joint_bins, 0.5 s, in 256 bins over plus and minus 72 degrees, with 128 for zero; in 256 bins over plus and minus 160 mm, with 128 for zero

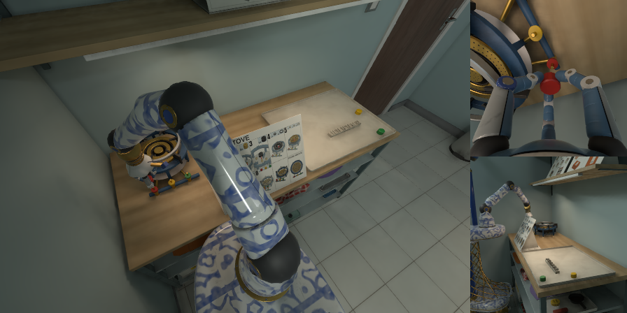R joints -10 44 24 94 -28 43 -75, 533 230 919, 9 0 -100, -53 85 -5, 25, tips 0 -17 145, 18 11 145, -21 12 146. Torso joints 583. Base. Camera 7 117 1601, 55 -28 -79, -46 -89 0

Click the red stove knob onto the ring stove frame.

127 132 126 128 126 124 130 18 128 128 128 127 129 128 128 128 128 128 128 128 128
